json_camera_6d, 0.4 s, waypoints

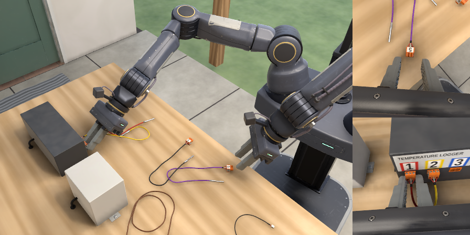R -255 77 968, -60 80 2, -66 -51 55, 14. L 179 117 918, -50 61 62, 5 -69 72, 32. Camera 767, 0 -72 -69
{"right": {"position": [-0.255, 0.077, 0.968], "rotation": [-0.446, -0.316, -0.837, -0.662, -0.514, 0.546], "gripper": 0.014}, "left": {"position": [0.179, 0.117, 0.918], "rotation": [-0.866, -0.389, -0.315, 0.050, -0.694, 0.719], "gripper": 0.032}}

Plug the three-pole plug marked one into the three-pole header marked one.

{"right": {"position": [-0.254, 0.077, 0.967], "rotation": [-0.438, -0.325, -0.838, -0.662, -0.514, 0.545], "gripper": 0.000}, "left": {"position": [0.178, 0.119, 0.917], "rotation": [-0.866, -0.387, -0.315, 0.049, -0.694, 0.718], "gripper": 0.032}}
